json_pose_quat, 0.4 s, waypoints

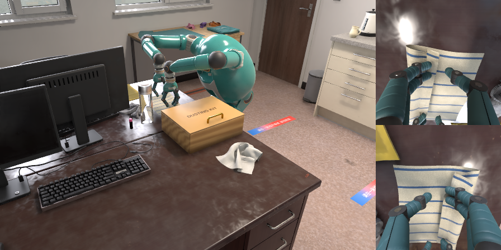R 480 -31 33, 0 0 -100, -100 4 0, 26, tips 0 -22 146, 12 21 147, -12 21 147. L 502 132 33, 1 -1 -100, 100 -5 1, 26, tips 0 22 146, 12 -21 147, -12 -21 147. Base. Camera 1302 1485 810, -49 -71 -51, -83 56 1
{"right": {"position": [0.480, -0.031, 0.033], "rotation": [0.001, 0.693, -0.721, 0.001], "gripper": 0.026, "thumb": [0.000, -0.022, 0.146], "index": [0.012, 0.021, 0.147], "middle": [-0.012, 0.021, 0.147]}, "left": {"position": [0.502, 0.132, 0.033], "rotation": [0.004, 0.725, 0.689, 0.001], "gripper": 0.026, "thumb": [0.000, 0.022, 0.146], "index": [0.012, -0.021, 0.147], "middle": [-0.012, -0.021, 0.147]}, "base": [0.000, 0.000, 0.000]}

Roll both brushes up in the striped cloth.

{"right": {"position": [0.528, -0.035, 0.026], "rotation": [0.002, 0.684, -0.730, 0.000], "thumb": [0.000, -0.022, 0.145], "middle": [-0.012, 0.022, 0.147]}, "left": {"position": [0.547, 0.129, 0.030], "rotation": [0.004, 0.726, 0.688, 0.000]}}
